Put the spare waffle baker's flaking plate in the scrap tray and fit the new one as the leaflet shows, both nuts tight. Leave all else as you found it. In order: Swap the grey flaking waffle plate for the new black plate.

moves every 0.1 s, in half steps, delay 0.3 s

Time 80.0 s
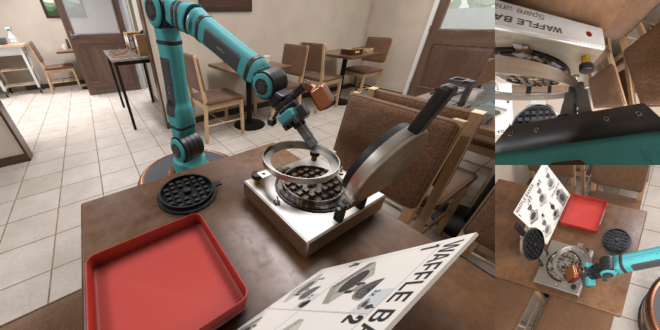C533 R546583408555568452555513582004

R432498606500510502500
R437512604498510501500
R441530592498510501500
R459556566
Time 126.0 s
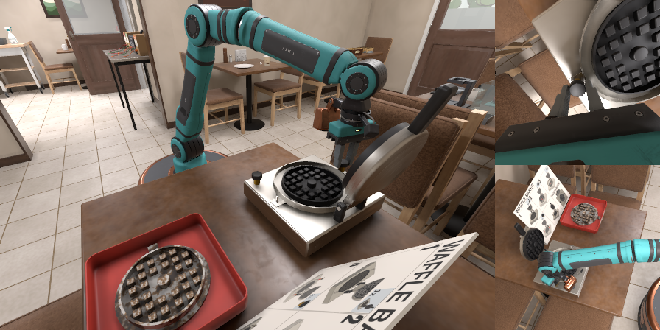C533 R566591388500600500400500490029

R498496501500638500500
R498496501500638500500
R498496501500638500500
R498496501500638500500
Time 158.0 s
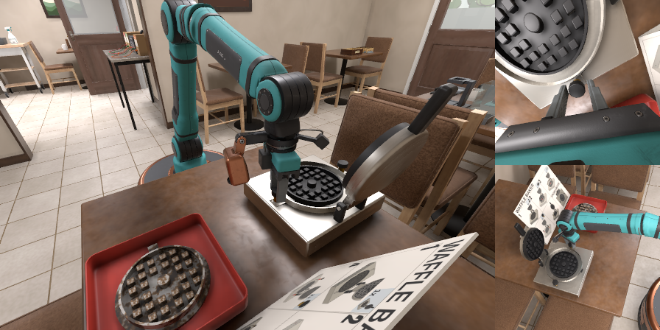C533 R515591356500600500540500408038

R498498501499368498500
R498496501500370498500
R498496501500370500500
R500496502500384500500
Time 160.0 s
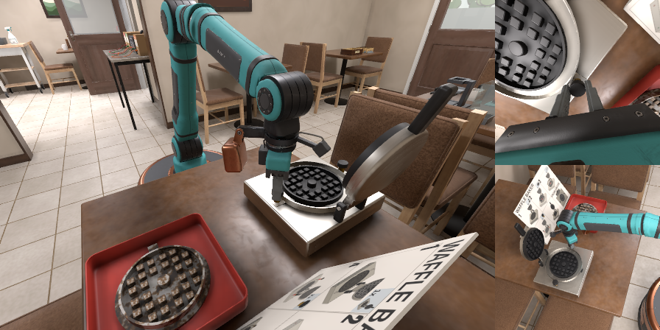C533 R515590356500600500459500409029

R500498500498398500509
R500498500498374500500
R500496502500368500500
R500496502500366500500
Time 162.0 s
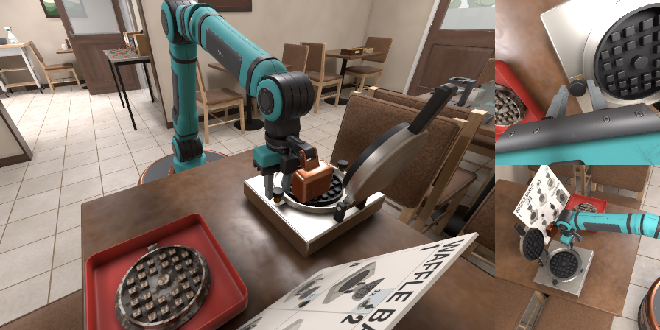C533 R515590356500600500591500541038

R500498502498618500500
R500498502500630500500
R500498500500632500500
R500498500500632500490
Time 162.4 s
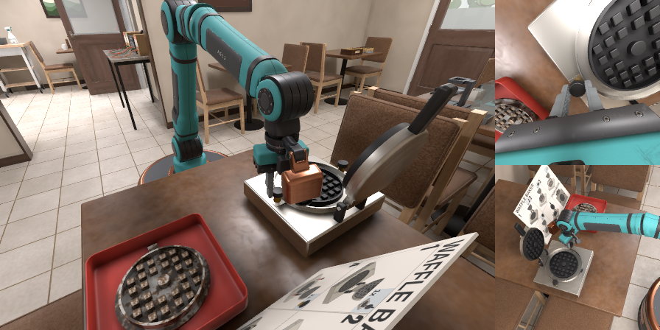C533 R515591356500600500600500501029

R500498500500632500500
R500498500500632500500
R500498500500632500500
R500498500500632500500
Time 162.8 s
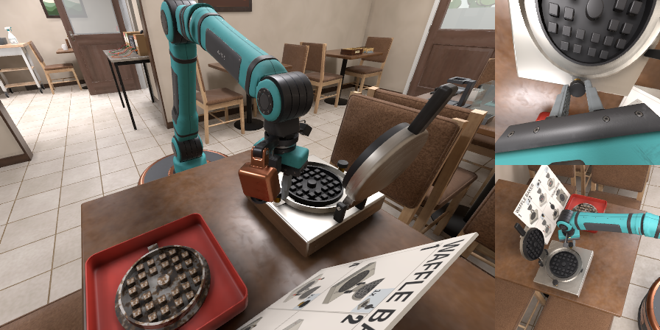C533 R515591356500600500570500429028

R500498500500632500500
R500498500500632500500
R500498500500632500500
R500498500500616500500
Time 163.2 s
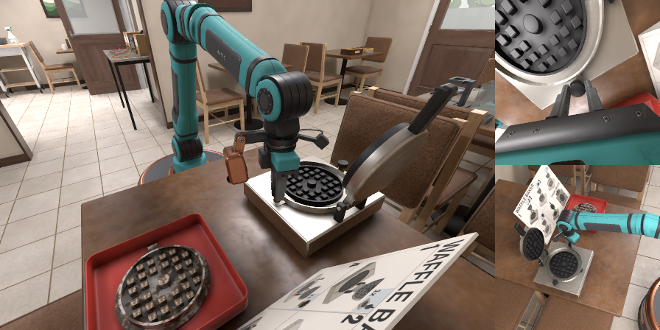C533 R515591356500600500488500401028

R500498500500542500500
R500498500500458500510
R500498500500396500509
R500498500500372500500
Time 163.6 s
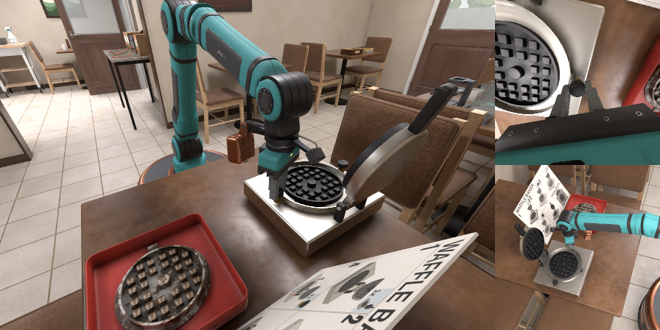C533 R515591356500600500440500420029

R498496501500368500500
R498496501500368500500
R500496502498368500500
R500498502499368498500
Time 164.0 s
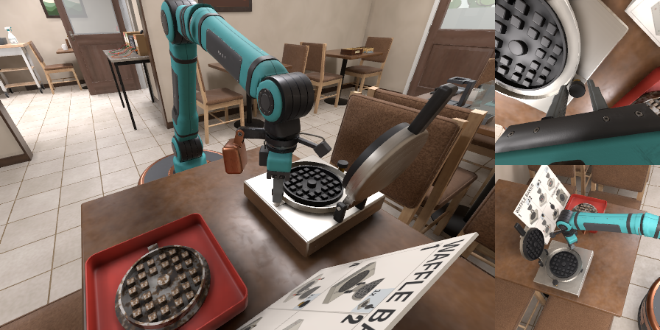C533 R515591356500600500511500401037

R500498502500368500500
R498498501500368500500
R500498502500368500500
R500496502500370498500
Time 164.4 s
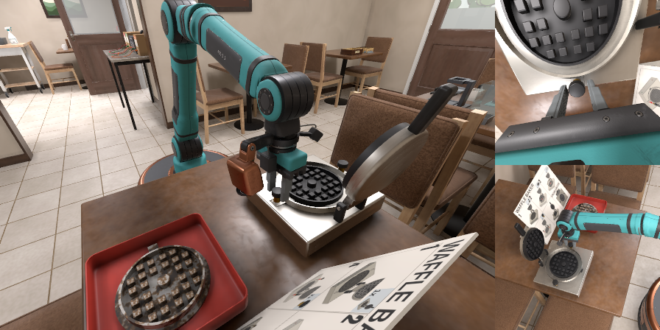C533 R515591356500600500572500431037

R500496502500370498500
R498498501500384500500
R498498501498456500500
R498498501498542500483
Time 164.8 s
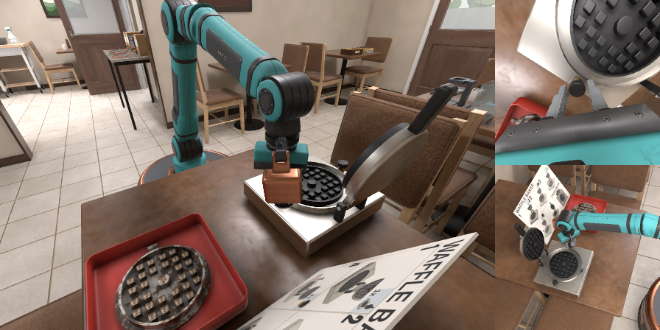C533 R516591356500600501600500503037

R500496502500604500500
R500498502500626500500
R500498502500632500500
R500498502500632500500
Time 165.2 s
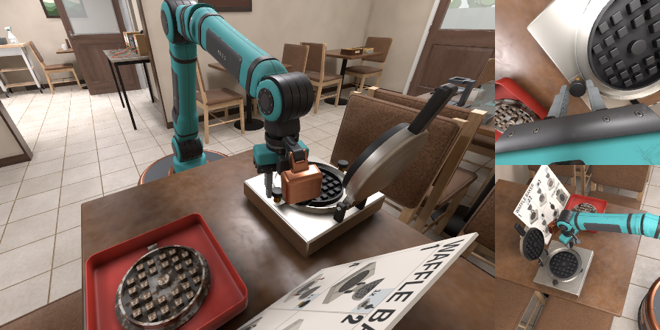C533 R515591356500600500600500501029

R500498502500632500500
R500498502500632500500
R500498500500632500500
R500496500500632500500
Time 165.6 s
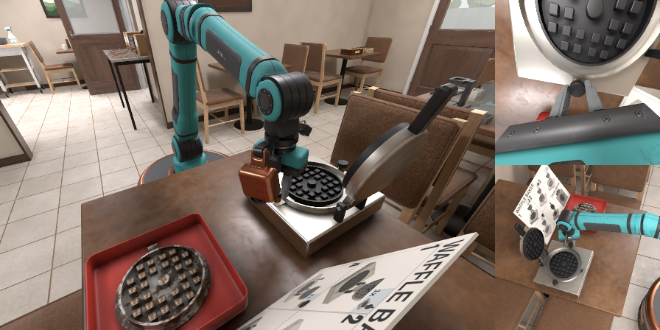C533 R515591356500600500563500422029

R500496500500632500500
R500498500500632500500
R500496500500632500500
R500496500500616500500
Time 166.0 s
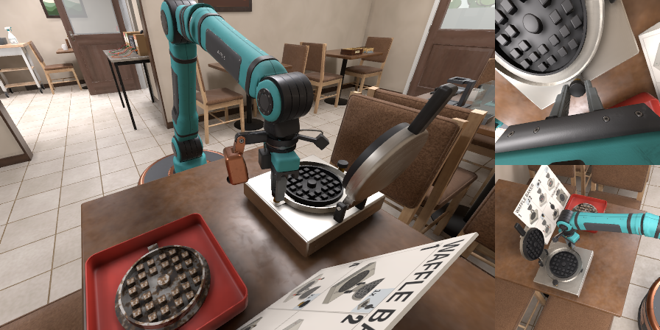C533 R515591356500600500498500400029

R500496500500542500500
R500496500500458500510
R500496500498398500509
R500498500498374500500
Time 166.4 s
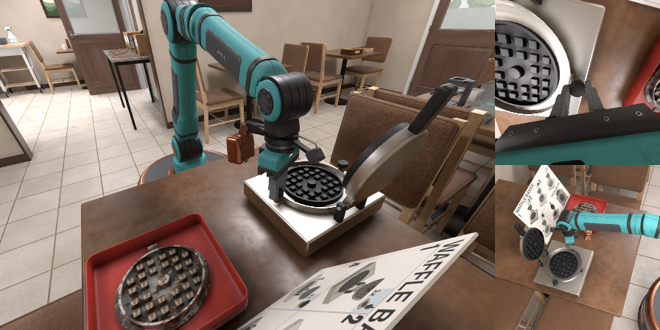C533 R515591356500600500441500420029

R500498502500368500500
R500498502500368500500
R500498502500368500500
R498496501498368500500
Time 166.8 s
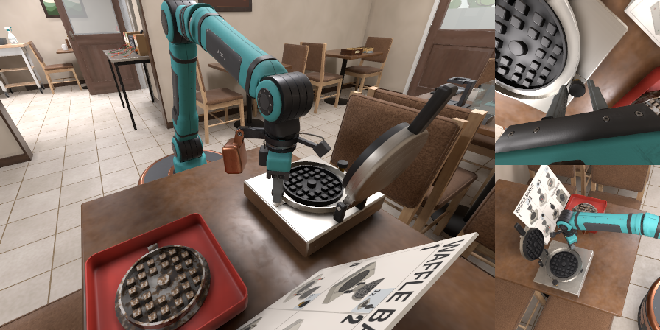C533 R515591356500600500500500400038

R498496501498368500500
R498496501500368500500
R500498502500368500500
R500498502500368500500
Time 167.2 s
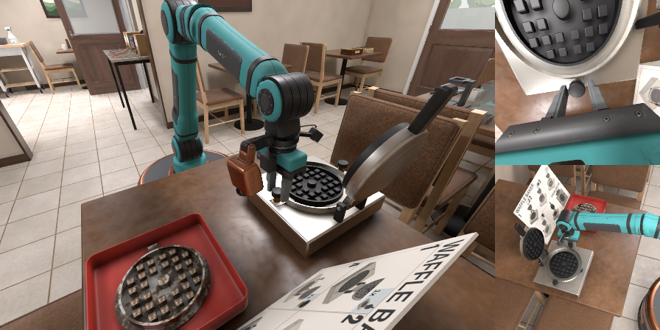C533 R515591356500600500572500431038

R500498502500368498500
R498498501500384498500
R498498501500458498500
R498498501500542500483
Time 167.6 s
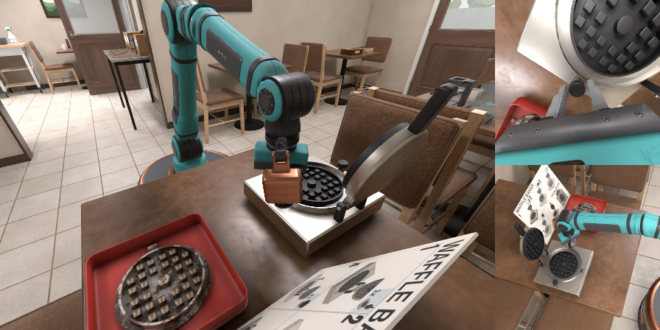C533 R515591356500600500600500504038

R500496502500604500500
R500496502500626500500
R500496502498632500500
R500498500500632500500
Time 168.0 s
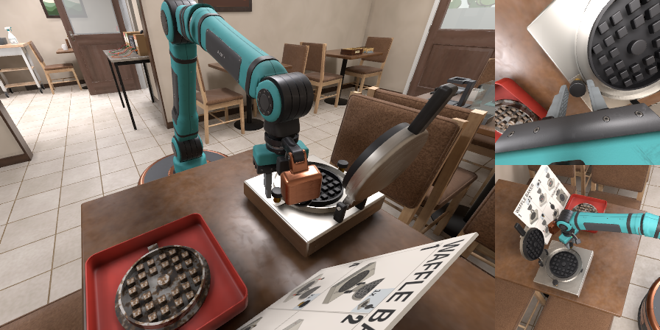C533 R515591356500600501600500501029

R500498500500632500500
R500498500500632500490
R500498500500632500500
R500496500500632500500
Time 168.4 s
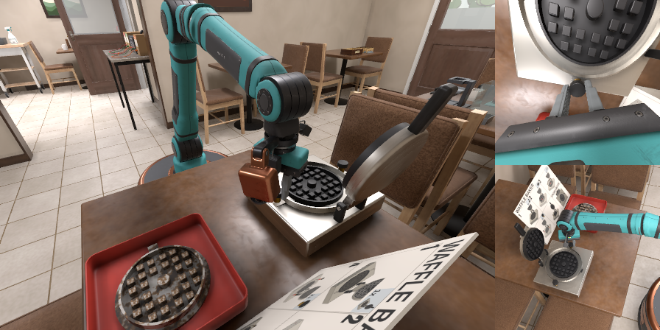C533 R515591356500600500570500429029

R500496500500632500500
R500498500500632500500
R500496500500632500500
R500496500500624500500
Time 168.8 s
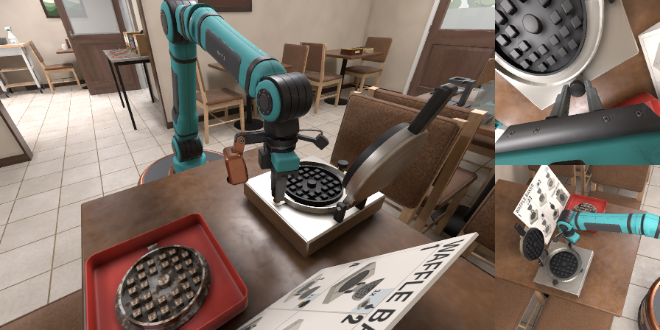C533 R515591356500600500488500401028

R500496500500586500500
R500496500500544500500
hold
hold
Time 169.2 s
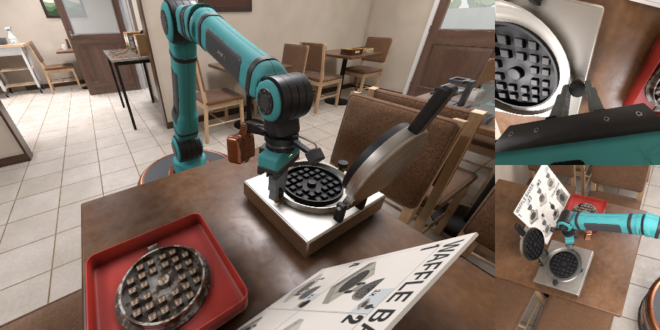C533 R515591356500600500432500426028

hold
R500498502500500500500
hold
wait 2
R500498500500454500510
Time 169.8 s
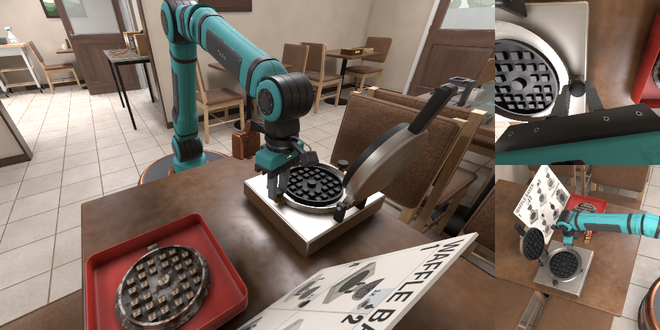C533 R515591356500600500427500431028

R500496500500410500509
R500496500500378500500
R498496501500370500500
R498498501500368500500
R500498502500368500500
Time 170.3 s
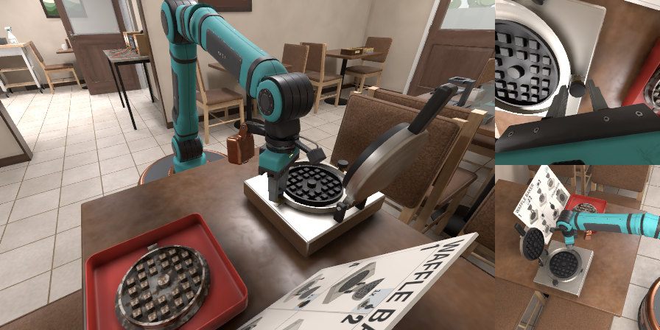C533 R515591356500600500462500408037

R500498502500368500500
R500498502499368498500
R498498501499368498500
R498496501500370500500
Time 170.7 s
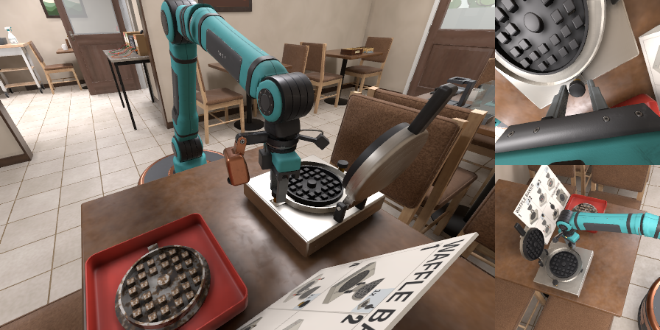C533 R515591356500600500540501408037

R500496502500370500500
R500498502500368500500
R500498502500368498500
R498498501500382500500
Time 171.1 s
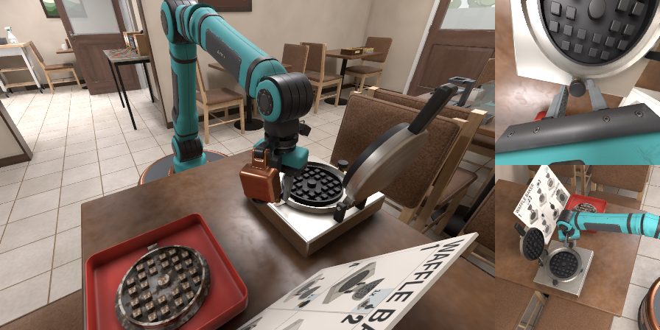C533 R515591356500600500596500474037

R498496501498458500500
R500498502498542500483
R500498502500604498500
R500498500500626498500
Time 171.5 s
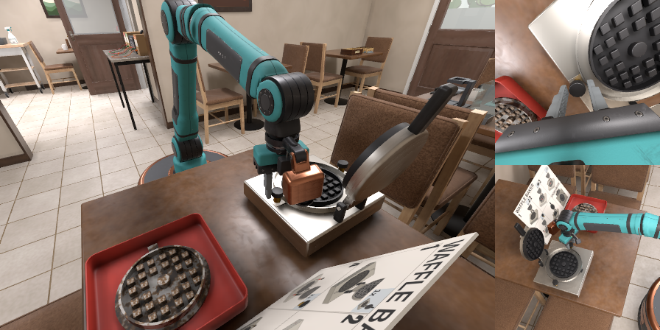C533 R515591356499600500596500529037

R500498500500632500500
R500498500500632500500
R500498500500632500500
R500498500500632500500
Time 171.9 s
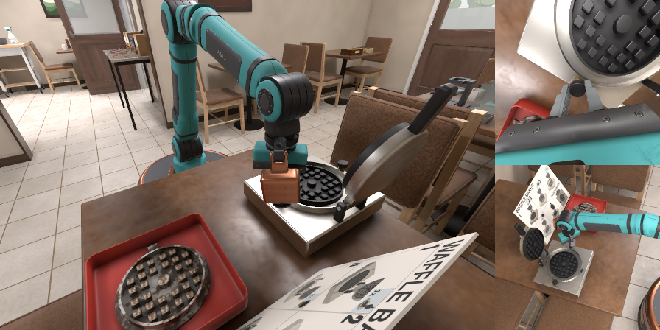C533 R515591356500600500593500462029

R500498500500632500500
R500498500500632500500
R500498500500632500500
R500498500500632500500
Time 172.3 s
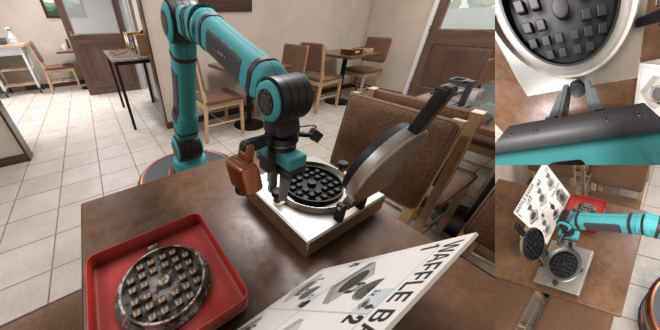C533 R515591356500600500528500404029

R500498500500632500500
R500498500500618500500
R500498500500542500500
R500498500500458500510
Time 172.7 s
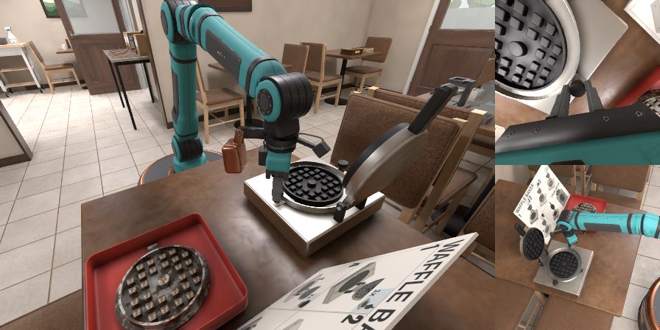C533 R515591356500600500451500413029

R500498500500396500509
R500498502500374500500
R498496501498368500500
R498496501498368500500
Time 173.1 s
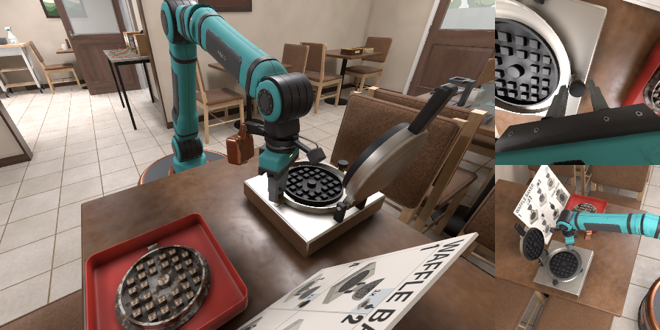C533 R515591356500600500471500404038

R498496501498368500500
R500498502500368500500
R500498502500368500500
R500498502500368500500
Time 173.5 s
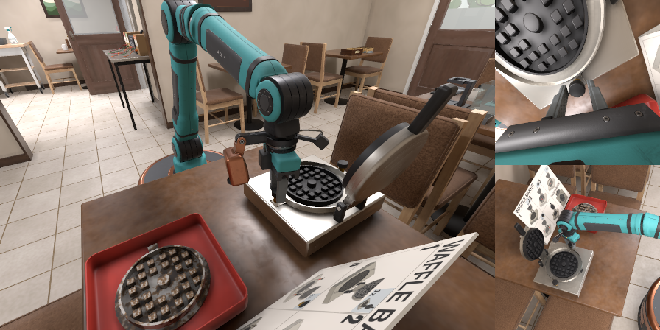C533 R515591356500600500539500408038

R500496502500368500500
R500496502500368500500
R500498502500368498500
R498498501500384498500
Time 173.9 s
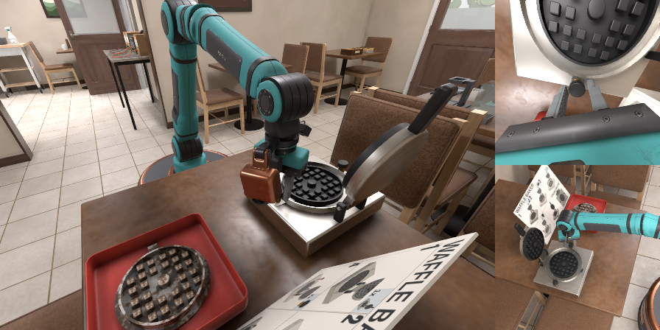C533 R515591356500600500597500474038

R498498501499458498500
R498496501498542500483
R500496502500604500500
R500498502500626500500
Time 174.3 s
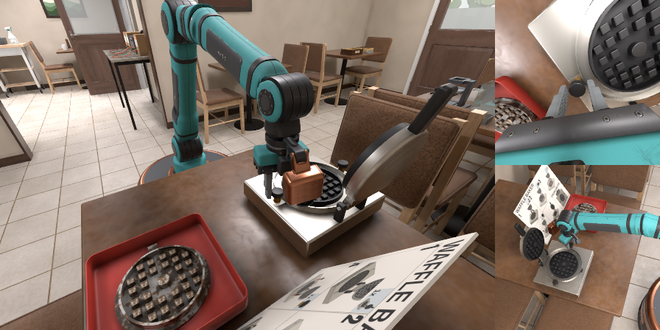C533 R515591356500600500596500528038

R500498502500632500500
R500498500500632500500
R500498500500632500490
R500498500500632500500
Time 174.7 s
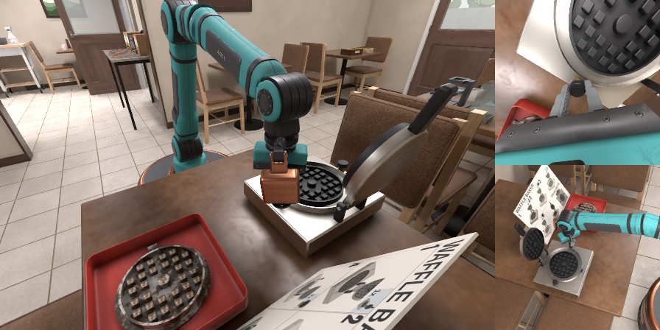C533 R515591356500600500593500462029

R500498500500632500500
R500498500500632500500
R500498500500632500500
R500498500500632500500
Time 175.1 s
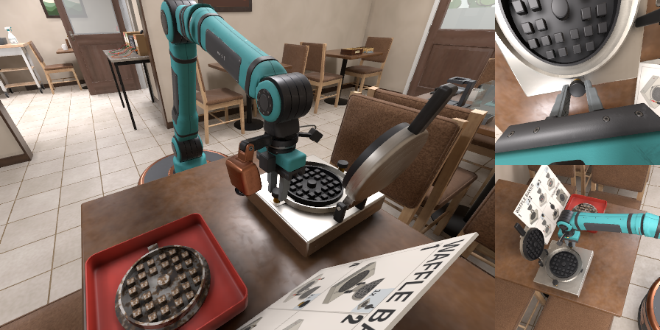C533 R515591356500600500537500407028

R500498500500632500500
R500496500500616500500
R500496500500542500500
R500496500500458500510
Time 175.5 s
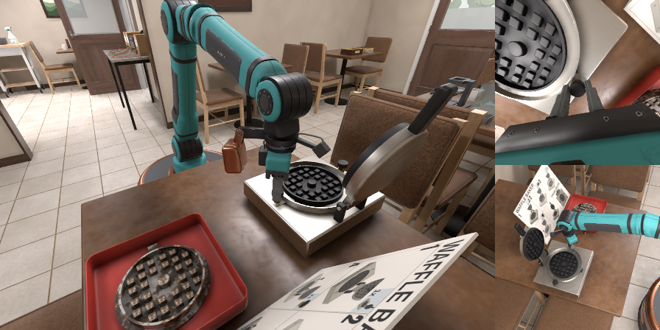C533 R515591356500600500459500409028

R500496500500396500509
R500498500500372500500
R500498502500368500500
R500498502500368500500
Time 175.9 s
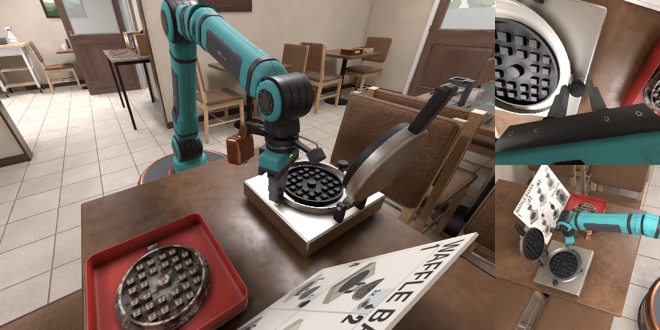C533 R515591356500600500461500408037

R498498501500368500500
R498498501500368500500
R498498501500368498500
R500496502500368498500
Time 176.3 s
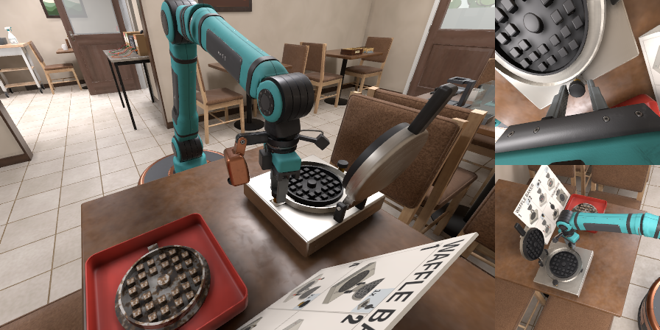C533 R515591356500600500540500408037

R500496502499370498500
R500496502498370500500
R500498502498368500500
R498498501500376500500
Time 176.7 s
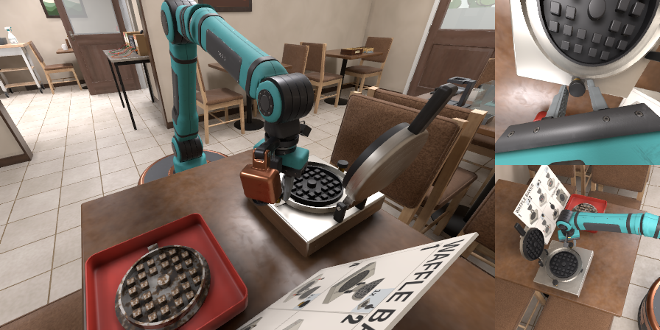C533 R515591356500600501593500464037

R498498501500412500500
hold
hold
hold
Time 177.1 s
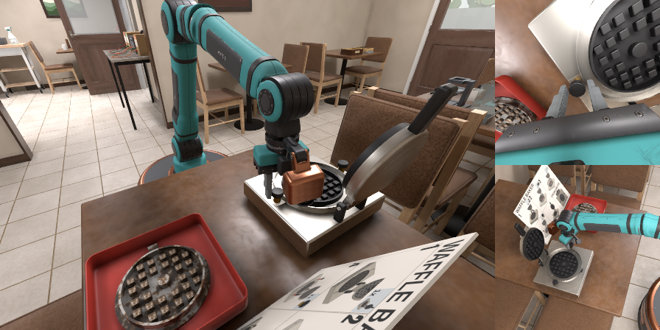C533 R515591356500600500594500535037

hold
R500498502500544500483
R500498502500588500500
R500498502500622500500
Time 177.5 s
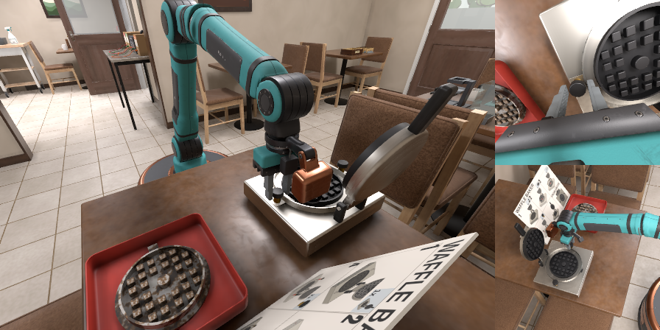C533 R515591356500600500591500541037

R500498502500630500500
R500498502500632500500
R500498500500632500500
R500498500500632500500
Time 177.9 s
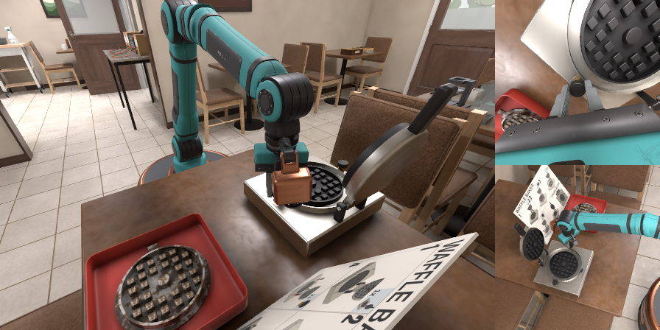C533 R515591356500600500598500481028

R500498500500632500500
R500498500500632500500
R500498500500632500500
R500498500500632500500
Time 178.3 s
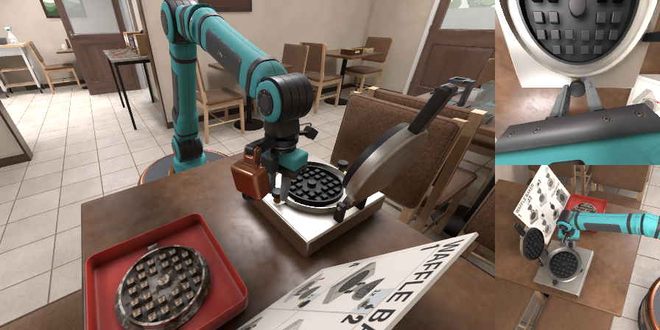C533 R515591356500600500546500411028

R500498500500632500500
R500498500500632500500
R500498500500616500500
R500498500500542500500
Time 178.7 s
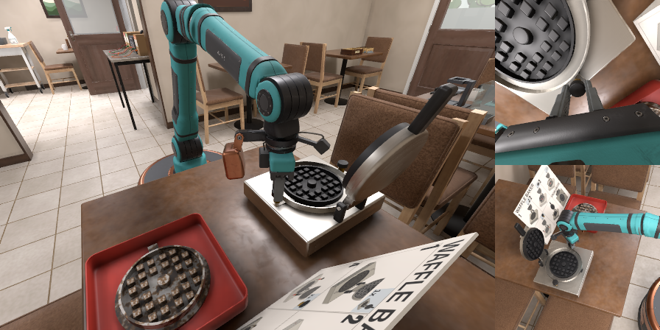C533 R515591356500600500478500402028

R500498500500458500510
R500498500500396500509
R500496500500372500500
R500496502498368500500
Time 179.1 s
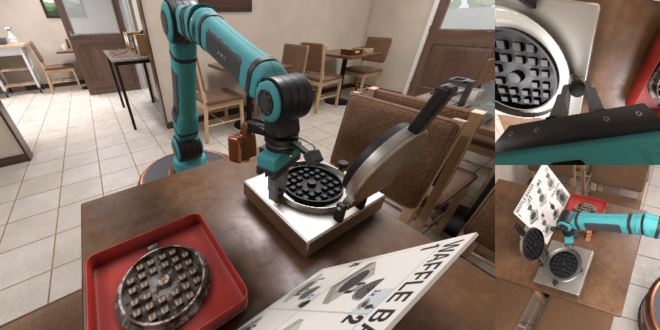C533 R515591356500600500446500416038

R500496502498368500500
R497498503498368500500
R498498501500368500500
R498498501500368500500
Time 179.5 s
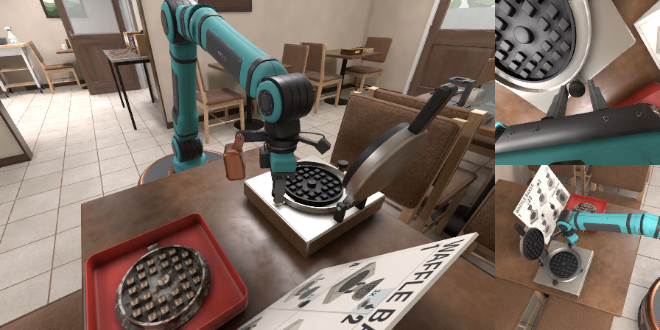C533 R516591356500600500520500402038

R500496502500368500500
R500496502500368500500
R500496502500370500500
R500498502500370498500
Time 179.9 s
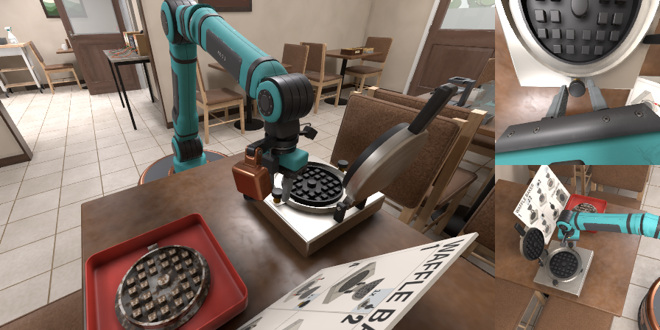C533 R515591356500600500585500447038

R498498501500384498500
R498498501500456498500
R498498501498542500483
R500498502498604500500
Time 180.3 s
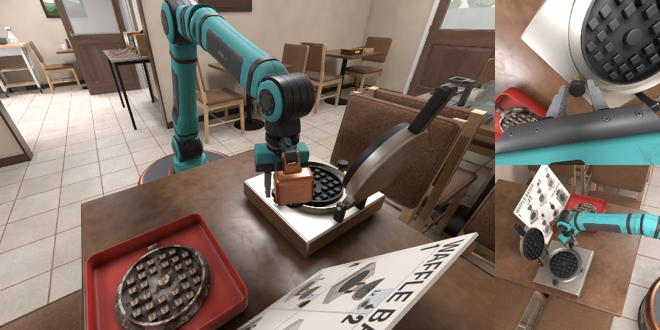C533 R515591356500600501596500527038

R500498502500626500500
R500496502500632500500
R500496502500632500500
R500496500500632500500
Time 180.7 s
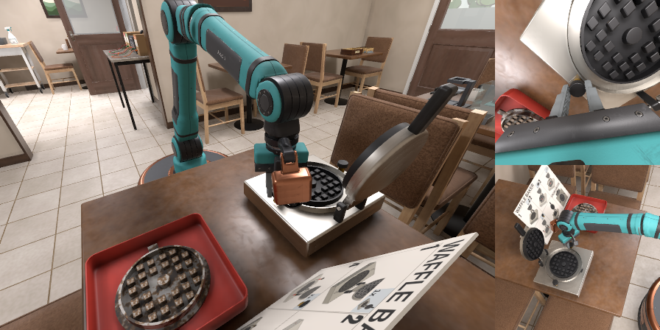C533 R515591356500600500598500481029

R500496500500632500500
R500496500500632500500
R500496500500632500500
R500496500500632500500
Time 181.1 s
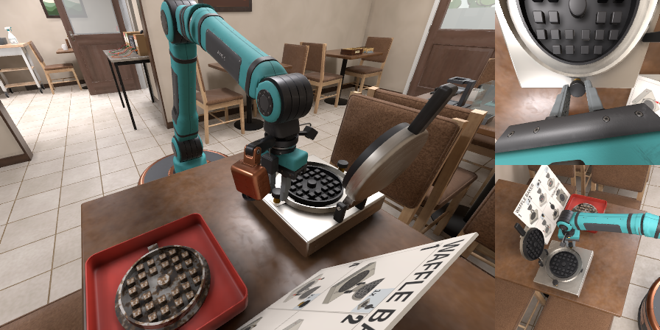C533 R515591356500600500555500416029

R500496500500632500500
R500496500500632500500
R500496500500616500500
R500496500500542500500
